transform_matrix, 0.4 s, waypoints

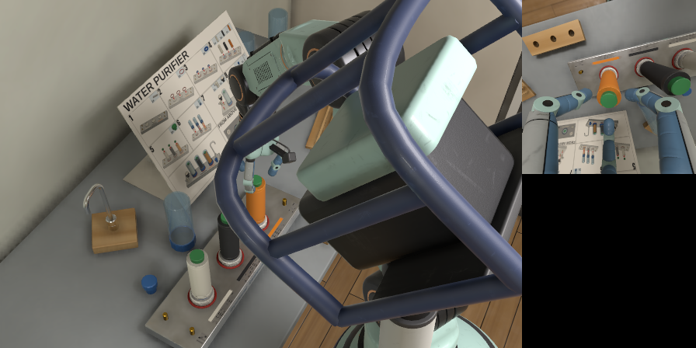R 386 -204 196, 0 0 -100, 68 74 1, 55, tips 0 -36 146, 30 17 147, -30 17 146. Base. Camera -69 547 1189, 34 -57 -75, -86 -50 0
matrix: -0.737 0.676 0.005 0.386 0.676 0.737 0.005 -0.204 0.000 0.007 -1.000 0.196; gripper: 0.055; thumb: 0.000 -0.036 0.146; index: 0.030 0.017 0.147; middle: -0.030 0.017 0.146
base: 0.000 0.000 0.000

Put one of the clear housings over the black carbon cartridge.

matrix: -0.430 0.903 0.003 0.432 0.903 0.430 0.010 -0.229 0.008 0.007 -1.000 0.215; gripper: 0.068; thumb: 0.000 -0.042 0.146; index: 0.036 0.021 0.146; middle: -0.036 0.021 0.146
